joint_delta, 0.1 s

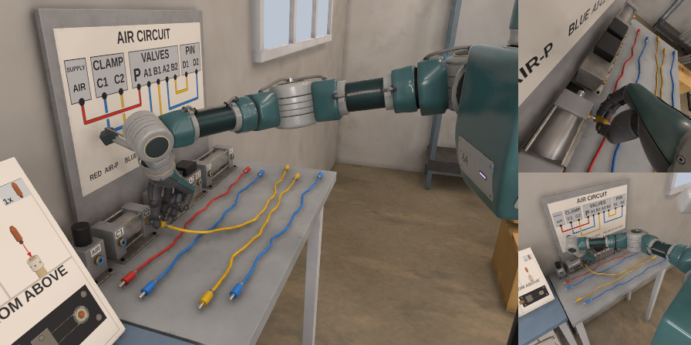R joints 78 16 -83 61 59 -106 150, 655 -109 46, 18 15 -97, -25 -95 -19, 8, tips 14 35 124, 24 58 125, 6 59 125, -10 43 56, -22 42 51. Torso joints 720. Base. Camera 356 611 454, 12 -92 -37, -99 -12 0

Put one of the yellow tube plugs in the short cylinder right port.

R500498500496499501498492t504522491i498489496m499490495r500500500l501499501 B500500500
